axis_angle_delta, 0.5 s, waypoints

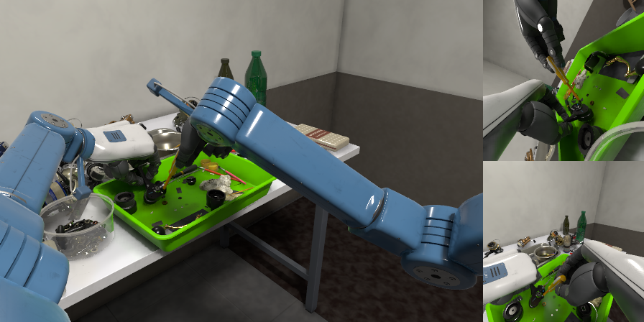R 834 -208 135, 55 16 -82, 47 -87 15, 0, tips 21 53 176, 33 80 178, 8 65 173, -14 61 80, -31 59 72. L 959 -167 51, 39 -38 -84, 19 93 -32, 0, tips 24 -53 176, 25 -80 177, 9 -64 89, -14 -61 79, -31 -59 73. Camera 205 203 492, 66 -61 -44, -68 -73 0

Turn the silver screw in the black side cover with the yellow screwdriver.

right position: 0.4 -0.1 -0.4; rotation: -0.46 -0.13 0.88 22.2; thumb: 0.5 2.1 -0.7; index: -0.4 -1.9 -0.8; middle: 0.0 -0.1 -0.1; ring: -0.1 0.0 0.0; little: 0.1 0.0 0.0
left position: -0.1 -0.1 -0.6; rotation: 0.27 0.18 0.94 0.6; thumb: 0.4 -2.3 -0.8; index: 0.3 2.5 -1.1; middle: 0.0 0.0 0.0; ring: -0.1 0.0 0.0; little: 0.1 0.0 0.0
